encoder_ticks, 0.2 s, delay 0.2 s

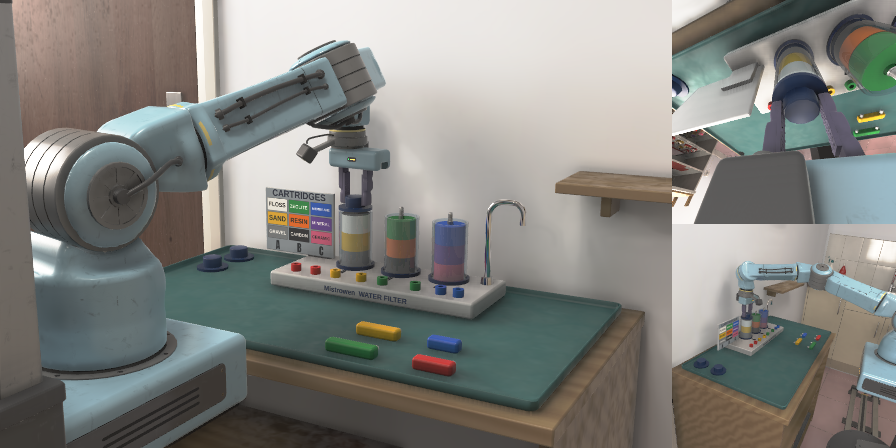R joints 13 76 68 50 145 -100 -110, 747 88 160, 0 0 -100, -11 -99 0, 34. Torso joints 537. Base. Camera -558 -665 445, 84 50 -22, 51 -86 0
2198,2911,2824,2619,3702,911,794,34,537,0,0,2048

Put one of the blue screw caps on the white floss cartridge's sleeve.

2169,2896,2747,2571,3760,937,1090,29,537,0,0,2048
